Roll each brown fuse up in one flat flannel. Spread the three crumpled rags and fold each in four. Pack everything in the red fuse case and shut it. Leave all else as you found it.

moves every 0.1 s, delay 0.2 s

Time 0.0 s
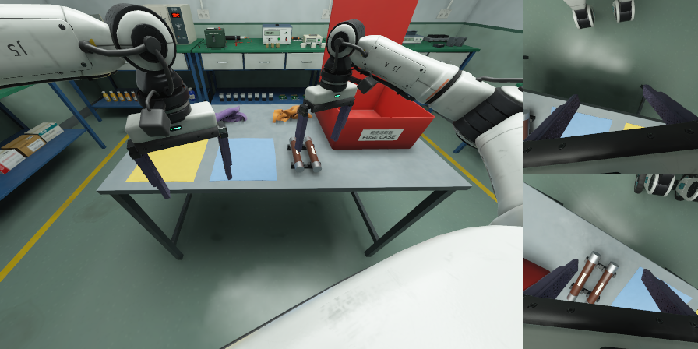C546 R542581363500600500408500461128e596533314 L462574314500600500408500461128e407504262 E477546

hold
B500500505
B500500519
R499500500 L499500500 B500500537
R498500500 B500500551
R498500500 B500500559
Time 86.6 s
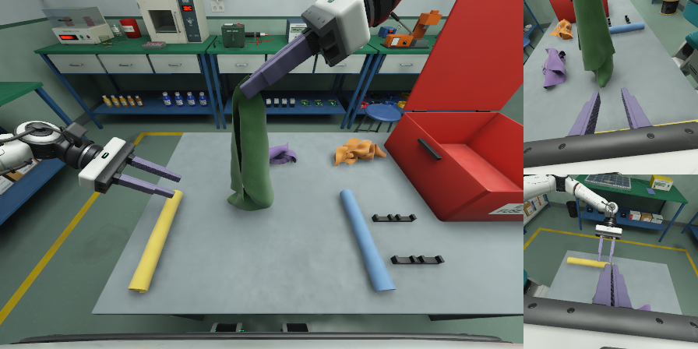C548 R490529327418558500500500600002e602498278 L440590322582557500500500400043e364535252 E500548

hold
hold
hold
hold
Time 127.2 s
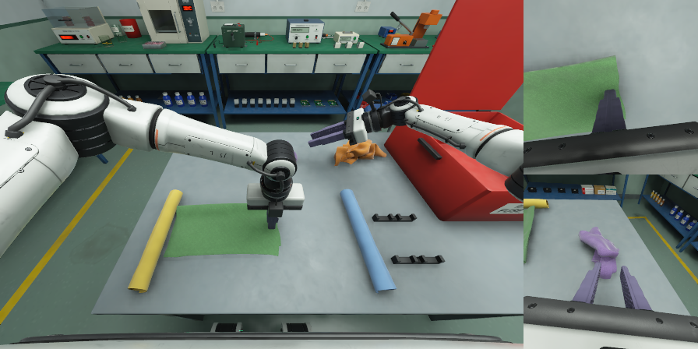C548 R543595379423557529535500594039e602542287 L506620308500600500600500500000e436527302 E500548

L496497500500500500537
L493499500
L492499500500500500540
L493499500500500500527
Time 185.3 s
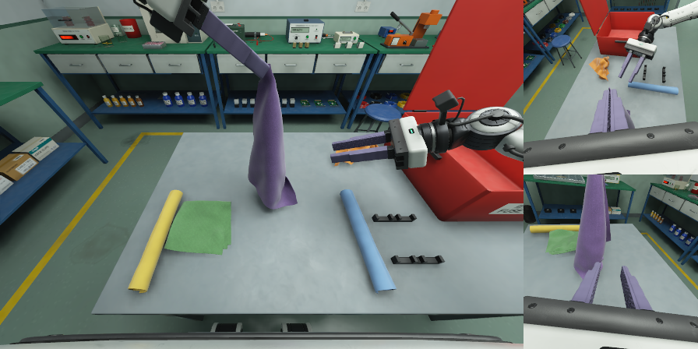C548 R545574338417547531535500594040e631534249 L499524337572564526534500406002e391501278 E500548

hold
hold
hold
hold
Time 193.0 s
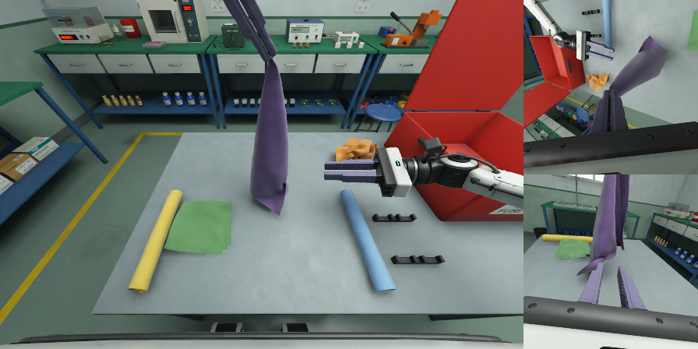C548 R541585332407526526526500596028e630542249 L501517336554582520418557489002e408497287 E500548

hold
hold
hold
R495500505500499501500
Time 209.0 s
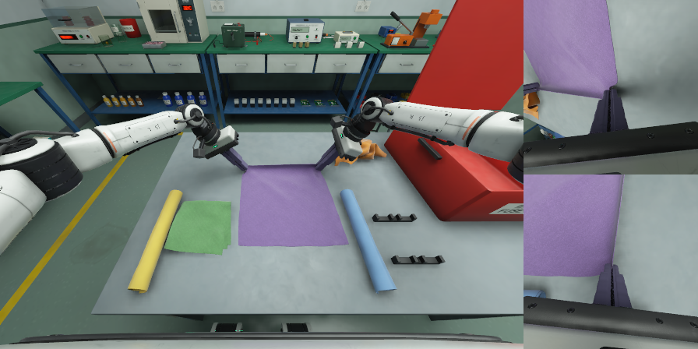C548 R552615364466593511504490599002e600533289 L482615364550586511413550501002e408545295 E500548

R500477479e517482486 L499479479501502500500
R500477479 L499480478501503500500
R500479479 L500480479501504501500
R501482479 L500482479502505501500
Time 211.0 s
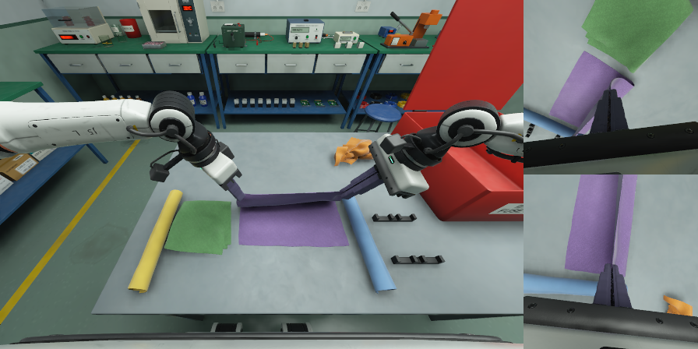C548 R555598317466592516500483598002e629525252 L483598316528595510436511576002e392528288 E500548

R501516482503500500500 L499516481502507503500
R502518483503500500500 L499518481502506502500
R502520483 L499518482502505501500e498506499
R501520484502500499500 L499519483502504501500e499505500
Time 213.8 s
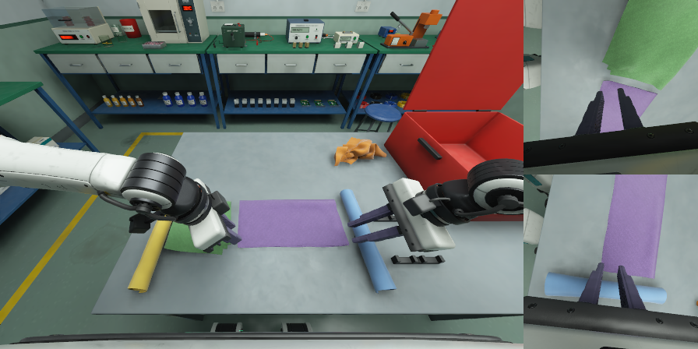C548 R557606296465593514497484599028e634531235 L480604296526595514452500588028e388529284 E500548

R497501502497503499500 L494493502499496499500
R495501502497505499505 L494494503498495498500
R493501502496507499500 L493494505498494497500
R492500503495508499505 L492494506498492496500
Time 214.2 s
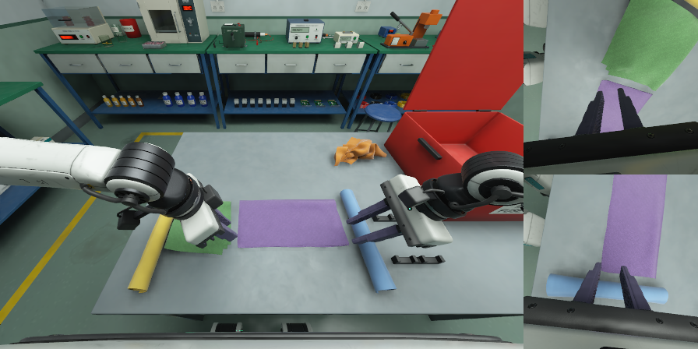C548 R556606297467594512502488599043e634530239 L477601296527595514447503585028e384528281 E500548

R491500504495509499500e493491521 L492494506497491496500
R490501504495511498504 L493494506496490495500
R490501505495512498500 L492494508496489495500
R489501505495513498505 L491494508496488495500
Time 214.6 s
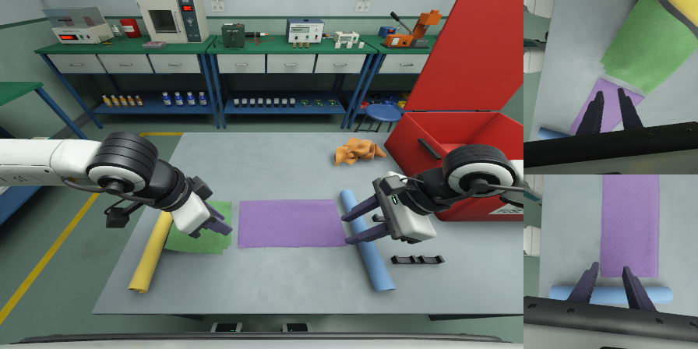C548 R552606298470595509516496599052e631528248 L474599299532594513437510577028e379529276 E500548

R487501506495514498500 L491495509496487494500
R487501506495515497505 L491495509495486493500
R487501506495516497500 L491495509494486493500
R486501506495516497505e483490526 L491495509494486494500
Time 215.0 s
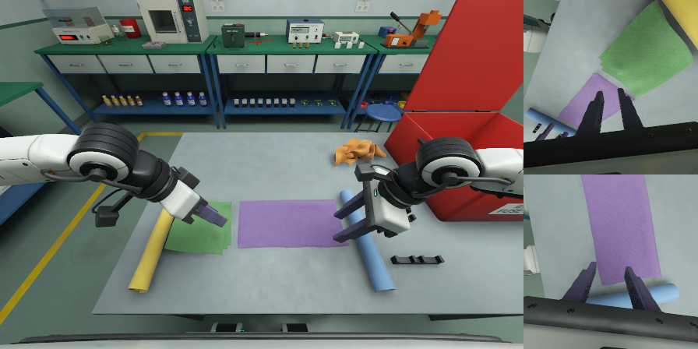C548 R547607301475597507537503593062e626525259 L470596303537592514424522562028e374530269 E500548

R485501506495517497500 L491495510494486494500e493500488
R486501507495517497504 L491495510493486493500e492499487
R486501506496517497500 L491496510493486493500
R485501506496517496505 L492496510493486493500
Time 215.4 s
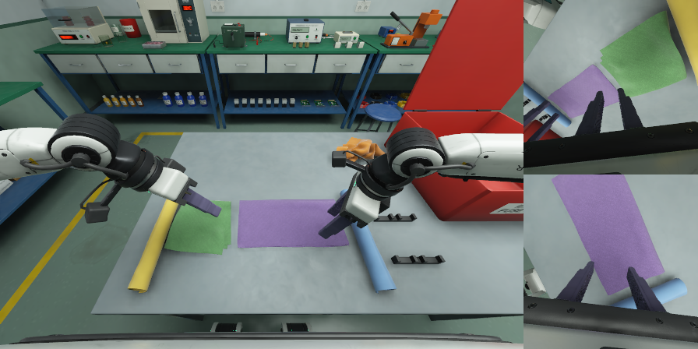C548 R541607304482598504559507580071e619521270 L466593307544589513416535541028e370530263 E500548

R485501506497517496500 L491496510493486493500
R486502506497517497505 L491497510492486493500
R486501506497517497500 L492496509492487493500
R487501506498516497505 L492496509493488494500
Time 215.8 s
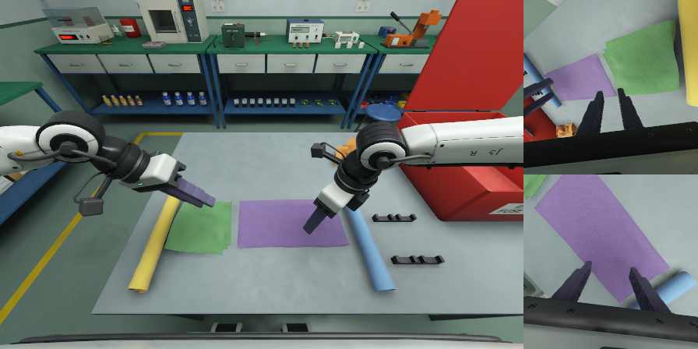C548 R534608306488599503579507561081e610519280 L462592312550586513414548518028e367531259 E500548

R487501506498515496500 L492497509493488494500
R488501506498515497504 L493497508493489494500
R489501505499514497500 L494497508493490494500
R490501504499513497505 L495497507493491495500
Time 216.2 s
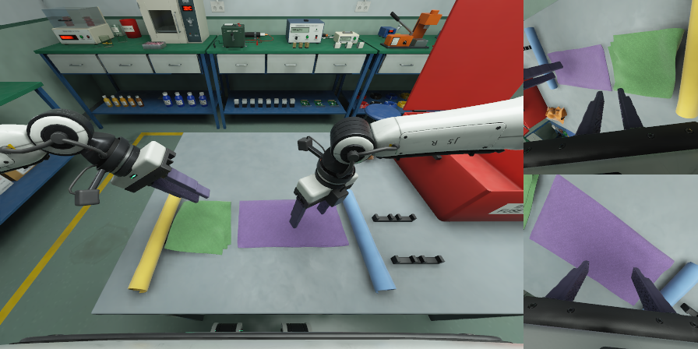C548 R528608309494600501591505540090e601518287 L458590316556582514418557497028e366532256 E500548

R490501504499511497500 L494498507494492496500
R491501504499510498505 L495498506495492496500
R493500503500508498500 L496497505496493496500
R495500502500507499500 L496498504497495497500
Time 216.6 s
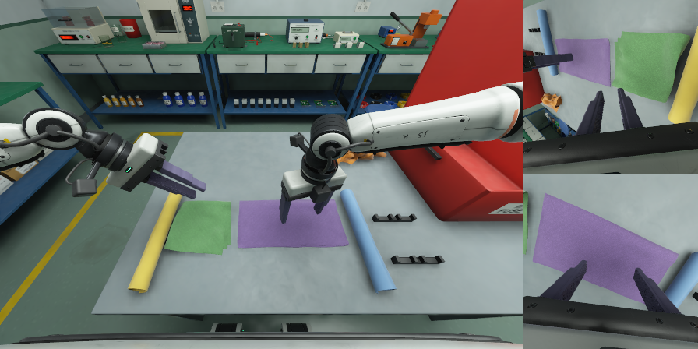C548 R524609311499600500597501523100e594517291 L456589319560579513423561480028e365533254 E500548

R496500501
R499500501500501500500 L499500501499499500500
hold
R500500500
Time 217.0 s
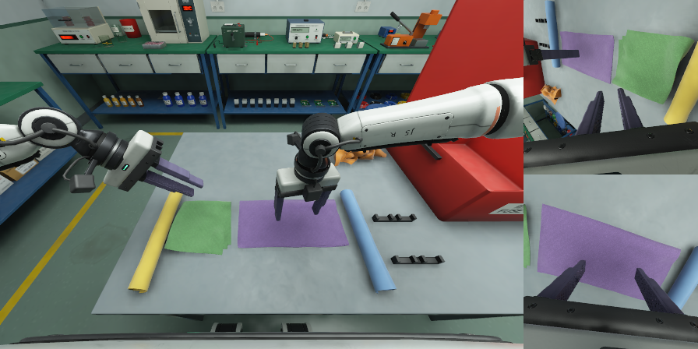C548 R523609311500600500599500517100e591517292 L455589320561578514426562474028e365533253 E500548

R499501500500500500500
R498506500500503500500 L500500501498497498500
R496513500500506500500 L500499502496494496500
R495517500500508500500e491505505 L499500503494492496500
R495518500500509500500 L499500503493491495500
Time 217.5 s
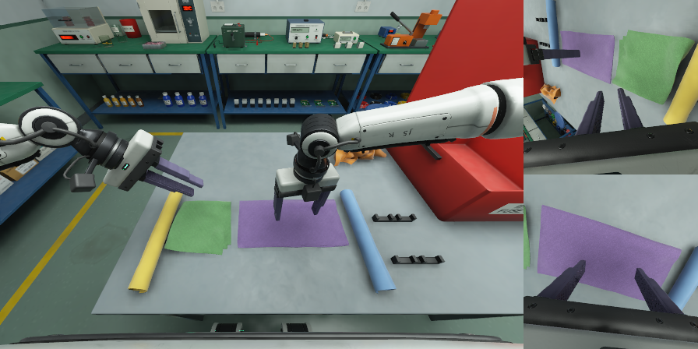C548 R522611311500600500599500514100e590519293 L455589320562577514428563471028e365533253 E500548

R495516500500507500500 L500500503493490494500
R497514500500505500500 L500499504492490494500
R499511500500503500500 L499499505492490494500
R500507500 L499500505491489493500
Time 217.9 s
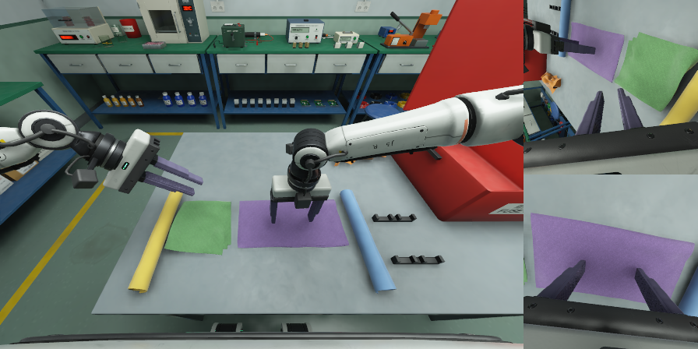C548 R520618311500600500600500502100e587522295 L455589321566573515439565454028e364534252 E500548

R500504500 L499500504490488492500
R500503500500500500493 L499500504490489492500
L499499505490489492500
R500502500500500500490 L499500506489488492500
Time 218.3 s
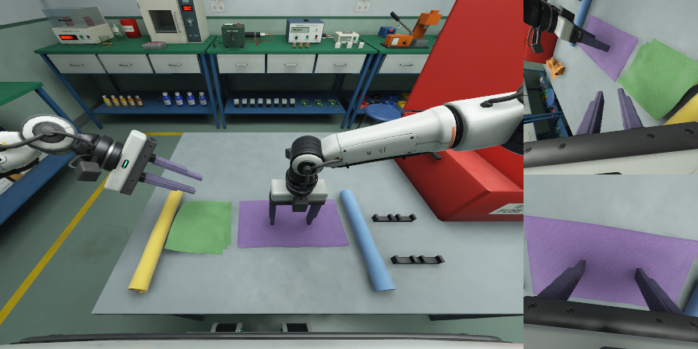C548 R520621312500600500600500500100e586523296 L454588324571568516455562436028e364535251 E500548

R500502499500500500490 L499500505489489492500
R500502499500500500490 L499499505488489492500
R500502500500500500490 L499499505488489492500
R500502499500500500490 L499500505488490492500e500499501
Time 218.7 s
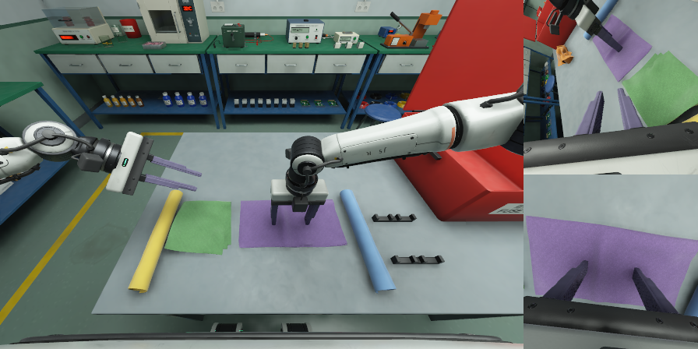C548 R520621312500600500600500500090e586523295 L454588326576562518475554420028e364536250 E500548

R500502499500500500490 L499500505488490492500
R500502499500500500490 L499499506488490492500
R500502499499500500490 L499500505488491492500
R500502499499500500490 L499499504489491492500
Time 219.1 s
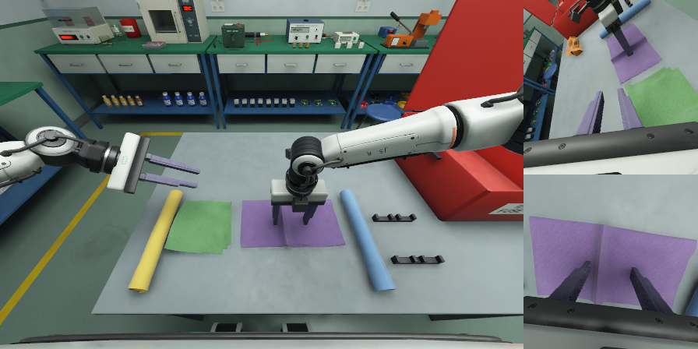C548 R519621312500600501600500500080e586523295 L453588328581556519495540408028e364536250 E500548

R501502500500500500490 L500499504489492492500
R501502500500500500490 L499500505489492493500
R500502500500499500490 L500500504490493494500
L500500503491494494500
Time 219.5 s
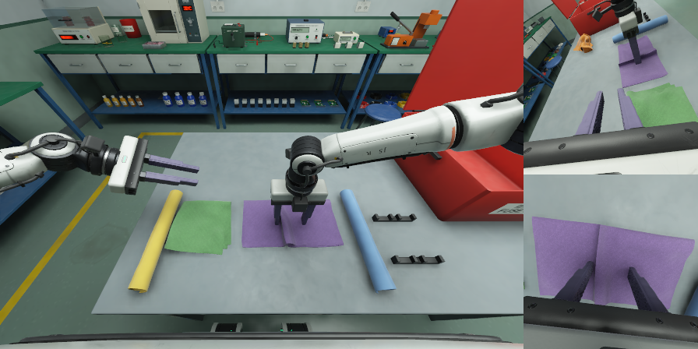C548 R519621312500600500600500500070e586523296 L453588330584549521511523403028e364537251 E500548

R501502499500500500490 L499500503492495494500
R501502499500500500490 L499500503492495495500
R501502499500500500490 L500499503493496495500
R500502499499500500490 L500500503495497496500
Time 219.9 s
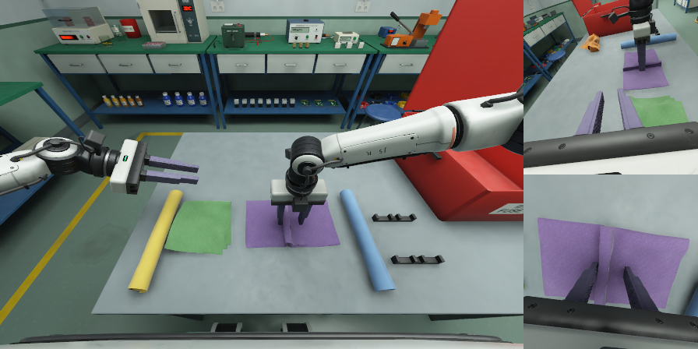C548 R520621312500600501600500500051e587523295 L453588331587545522521508403028e364538251 E500548

R500502500499500500492 L500500502497498498500
hold
L500500500
R501502500500500500492
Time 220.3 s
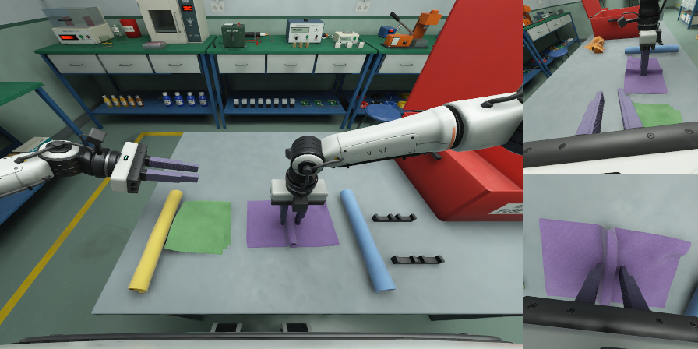C548 R519621312500600500600500500034e586523295 L453587332588542523525500403028e364538251 E500548

hold
hold
R501502499500500499493
hold
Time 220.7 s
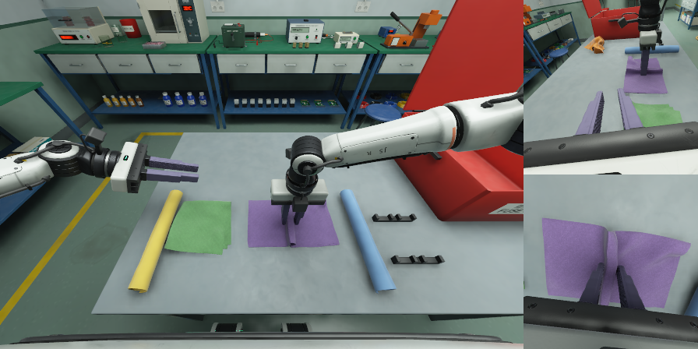C548 R519621312500600500600500500027e587523295 L453587332588542523525500403028e364538251 E500548

hold
hold
R501502499500500500492
hold
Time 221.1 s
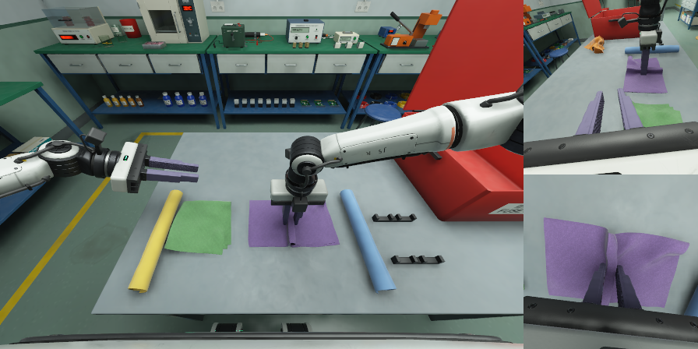C548 R519621312500600500600500500020e586523296 L453587332588542523525500403028e364538251 E500548

hold
hold
R501502500499499500492
R501502500499499500492
R501502499500500500492
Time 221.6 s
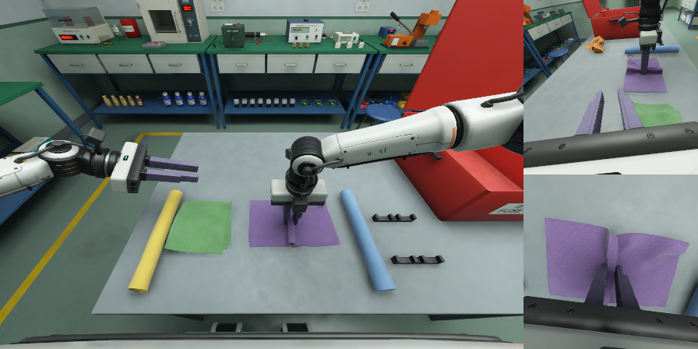C548 R519621312500600500600500500016e586523295 L453587332588542523525500403028e364538251 E500548

hold
hold
hold
R501498500
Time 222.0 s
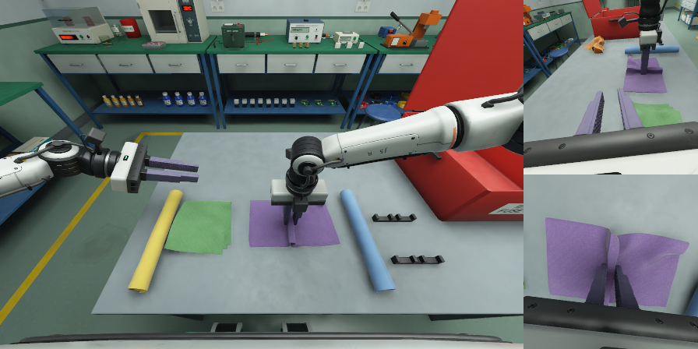C548 R519621312500600500600500500016e587523295 L453587332588542523525500403028e364538251 E500548

R501494499
R500489500
R500486500
R500485500
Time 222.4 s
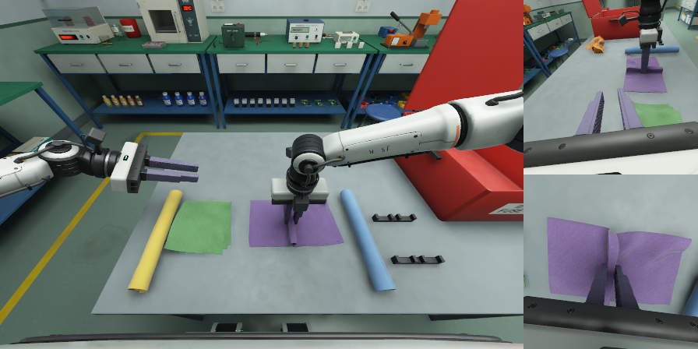C548 R520618311500600500600500500015e587521295 L453587332588542523525500403028e364538251 E500548

R500484500
R501482499
R501480499
R502477497
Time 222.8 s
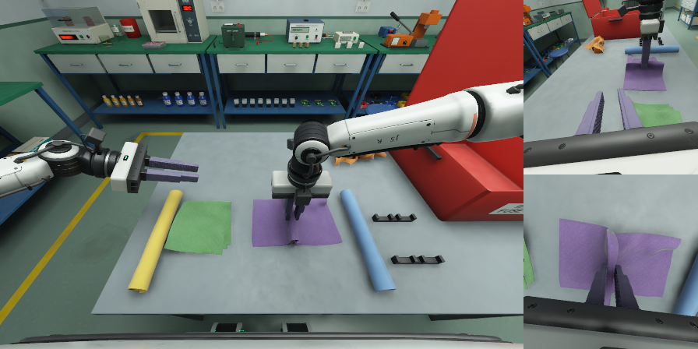C548 R520611311500600500600500500015e589518294 L453587332588542523525500403028e364538251 E500548

R504474496e505483493
R505472495
R505471494
R505471494
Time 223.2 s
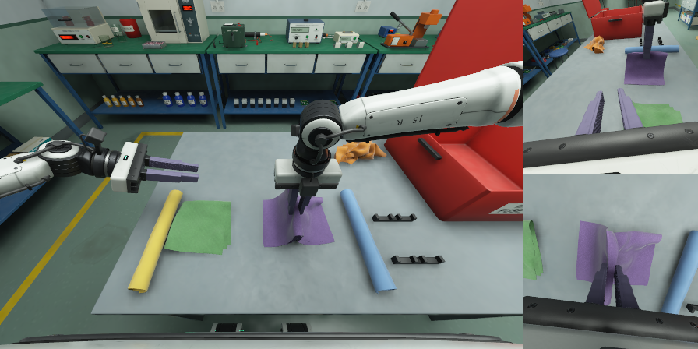C548 R521599310500600501600500501015e591511291 L453587332588542523525500403028e364538251 E500548

R506471494
R506473495
R505476495
R504480495
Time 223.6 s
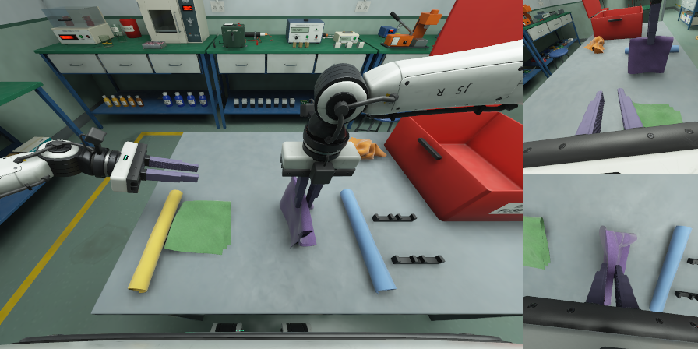C548 R524587307500600501600500500015e595506287 L453587332588542523525500403028e364538251 E500548

R503485497
R501492499499500500495
R501497500499500499495
R500500500500500499495
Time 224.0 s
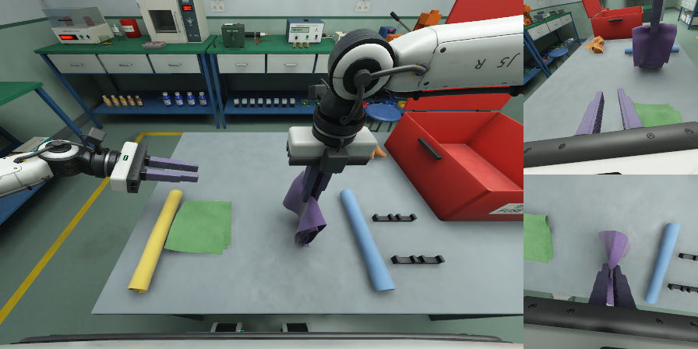C548 R525580306500600500600500501010e597503284 L453587332588542523525500403028e364538251 E500548

hold
hold
hold
hold
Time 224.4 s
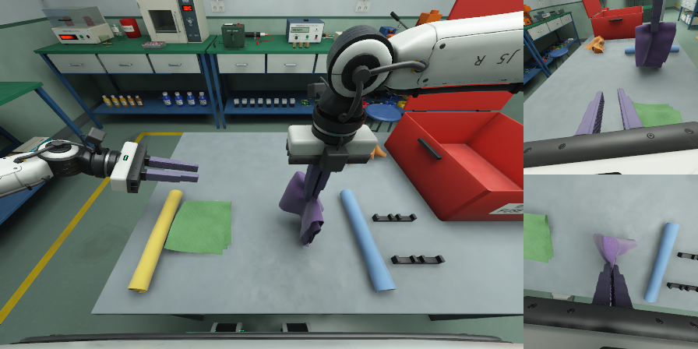C548 R525580306501600500600499501003e596503285 L453587332588542523525500403028e364538251 E500548

hold
hold
hold
hold
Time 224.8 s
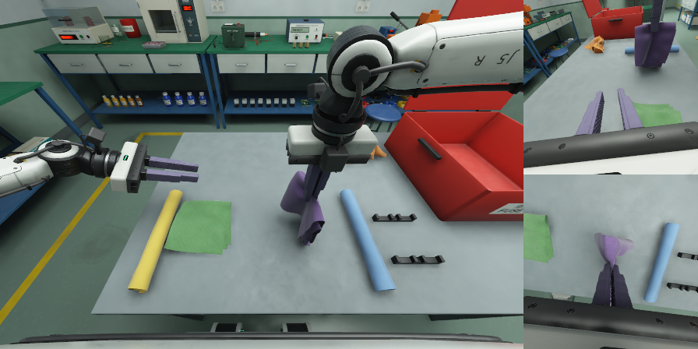C548 R525580306501600500600499501003e596503285 L453587332588542523525500403028e364538251 E500548

hold
hold
hold
hold
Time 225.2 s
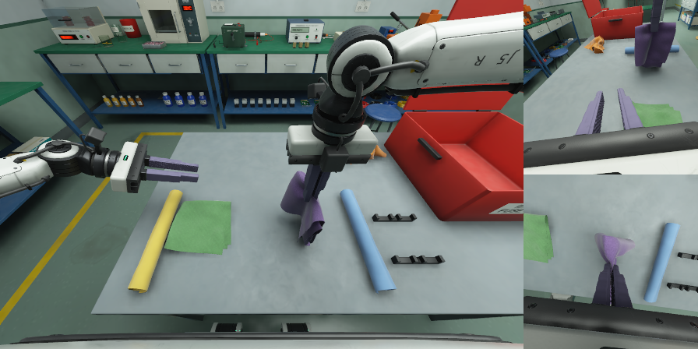C548 R525580306500600500600500501003e596503285 L453587332588542523525500403028e364538251 E500548

hold
hold
hold
hold
hold
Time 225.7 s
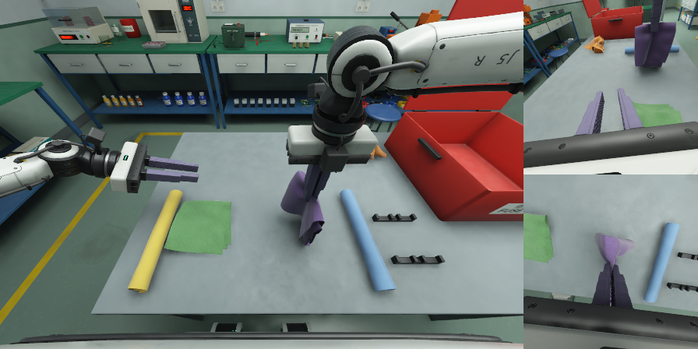C548 R525580306500600500600500501003e596503285 L453587332588542523525500403028e364538251 E500548

hold
hold
hold
hold
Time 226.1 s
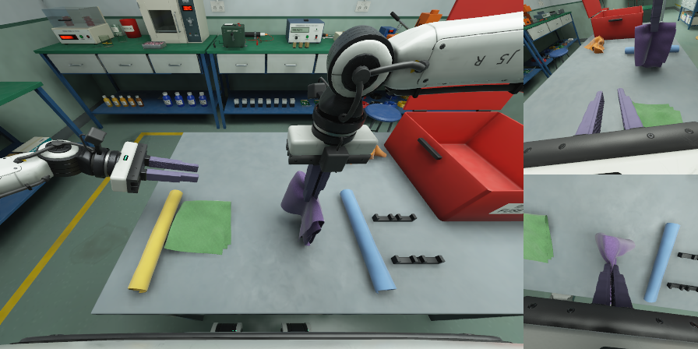C548 R525580306500600500600500501003e596503285 L453587332588542523525500403028e364538251 E500548

hold
R499497505500504500500 L505499499501499499500
R498493510500509500500 L511499499501498498500
R497491512500511500500 L515499499501497497500
R497491514500512500500 L518497499502497496500
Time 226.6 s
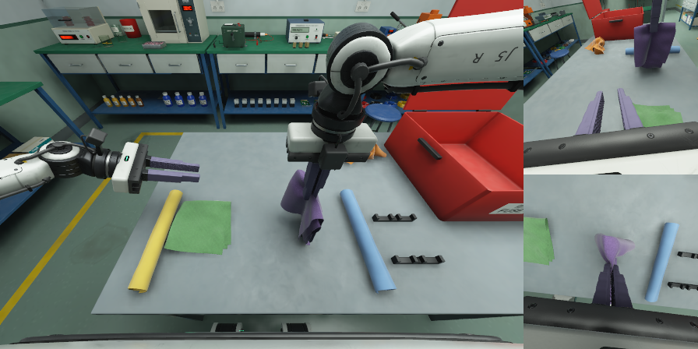C548 R525578308500600500600500494003e595502285 L455587332588541525527500404028e364539251 E500548

R497490515500514500500 L519497499502497495500
R496489516501515500500 L519498499502496495500
R496488518501516500500 L520498499502496495500
R496488518500516500500 L521497499503496495500e502504504
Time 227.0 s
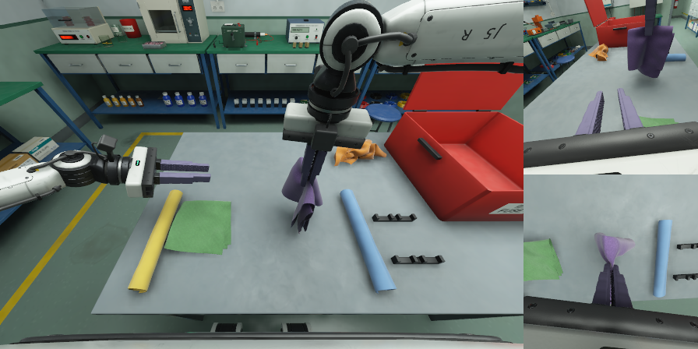C548 R523574314500600500596500473003e592500286 L463586332589534530532501405028e364541251 E500548

R496488519500516500500 L522497499503496495500
R496488519500517500500e488491501 L523497498502496495500
R496487518500517500500 L522497498502496495500
R496487519501516500500 L522497499502496495500
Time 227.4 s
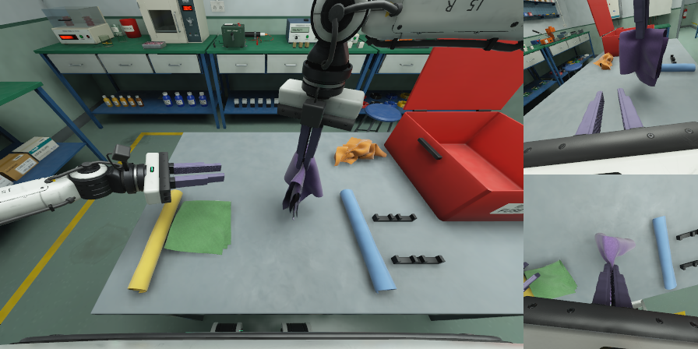C548 R521569323500600499587499450003e587498287 L473585331589526537537502407028e366544253 E500548

R496488518501516500500 L522497499502496495500
R496488518501516500500 L521497499502496495500
R496489517500515500500 L519497498501496495500
R496490515500514500500 L518498499501496496500
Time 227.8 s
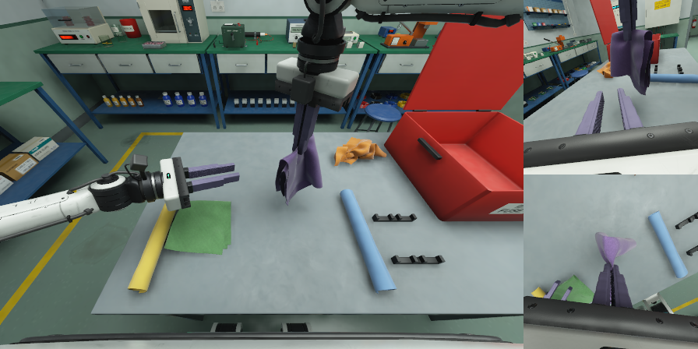C548 R520563331500600500571500430003e581495288 L482584330589518543543502410028e368551254 E500548

R497491514501512500500 L516498499501496497500
R497491513501511500500 L515498499501497497497
R498493511500509500500 L513498499501498497500
R498495508500507500500 L510499500501498497500
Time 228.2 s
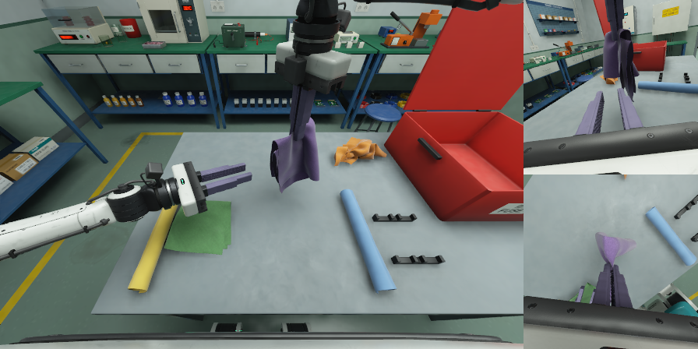C548 R518559337500600500556500417003e576494289 L490583330587513548548500412028e371560255 E500548

R499497504500504500500 L506499500
hold
hold
hold
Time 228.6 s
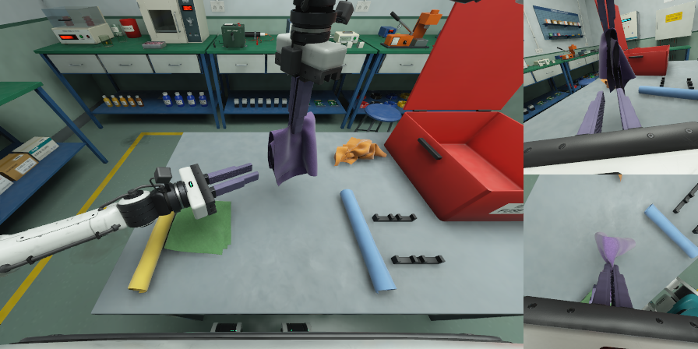C548 R518557339500600500551500414003e574494290 L493582330586510549550500413025e373564255 E500548

hold
hold
hold
hold
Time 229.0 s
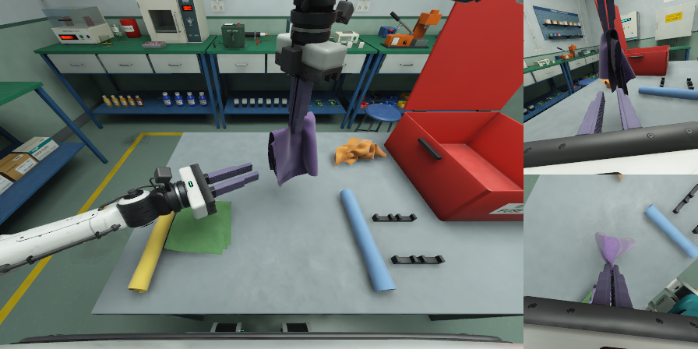C548 R518557339500600500551500414003e574494290 L493582330586510549549500413025e373564255 E500548

hold
hold
hold
hold
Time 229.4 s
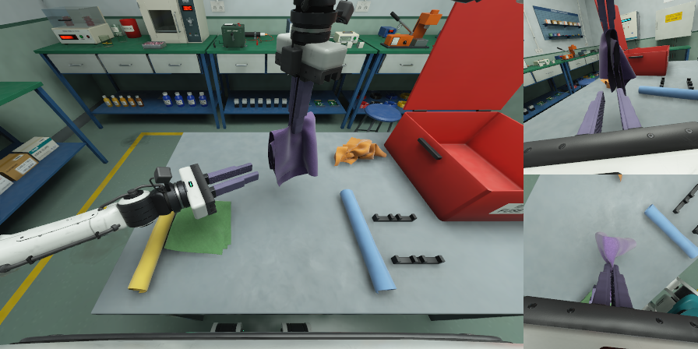C548 R518557339500600500551500414003e574494290 L493582330586510549549500413025e373564255 E500548

hold
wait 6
L504501504
L509502508500500500497
L511503510
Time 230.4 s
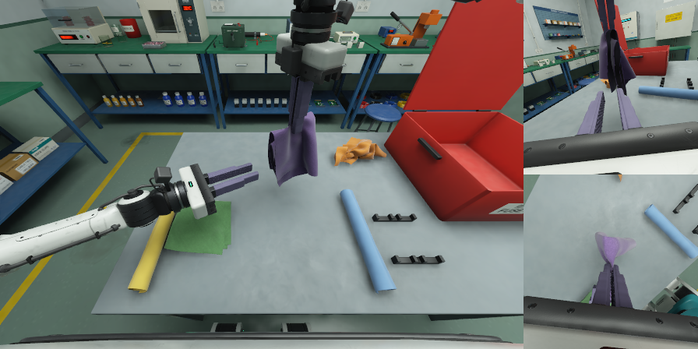C548 R518557339500600500551500414003e574494290 L493582330586510549549500413025e374565256 E500548

L512503510
L512502510
L512502510
L511502509
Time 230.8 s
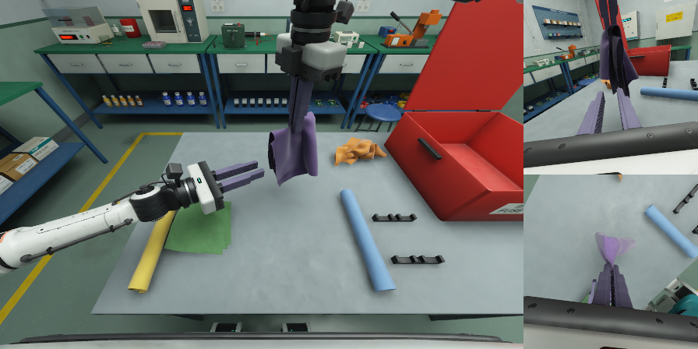C548 R518557339500600500551500414003e574494290 L498584334587510549549500413022e378567261 E500548

L511502507
L510501506
L510501506
L508501505
